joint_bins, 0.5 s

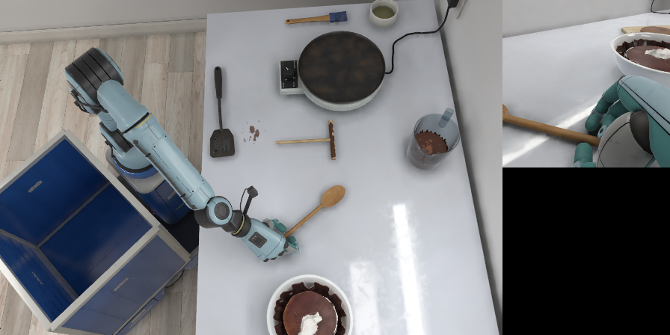R joints 92 0 24 103 69 23 -41, 353 -648 881, 53 -8 -84, -13 -99 1, 9, tips 21 37 128, 21 76 130, 8 52 88, -11 48 77, -25 46 70. Camera 111 -906 2212, 22 33 -92, 70 -71 -9

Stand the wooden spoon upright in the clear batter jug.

128 128 128 128 128 128 128 2 128 131 128 129 121 128 128 128 128 128 128 128 128 128 128
